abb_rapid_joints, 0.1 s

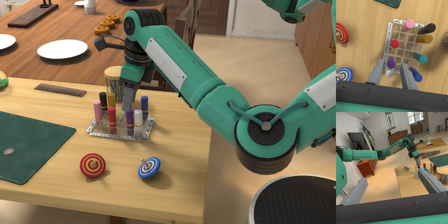R joints 14 54 4 117 -46 69 -46, 471 -261 321, 9 99 -7, 99 -10 -13, 110. L joints 60 29 -54 89 -127 99 43, 688 181 103, 22 1 -98, -4 -100 -2, 37. Torso joints 571. Camera 500 916 564, 10 -83 -55, -99 -13 1
T_ROB_R: MoveAbsJ [14.5,53.6,4.2,117.0,-45.5,68.9,-46.1], vmax, fine, tool0;
T_ROB_R: g_MoveTo 110.0;
T_ROB_L: MoveAbsJ [60.3,29.2,-54.3,89.3,-127.0,99.2,42.9], vmax, fine, tool0;
T_ROB_L: g_MoveTo 36.5;
Set_torso [571.2];

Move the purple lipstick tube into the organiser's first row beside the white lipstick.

T_ROB_L: MoveAbsJ [61.9,30.0,-51.9,93.3,-126.0,102.5,44.4], vmax, fine, tool0;
T_ROB_L: g_MoveTo 69.5;
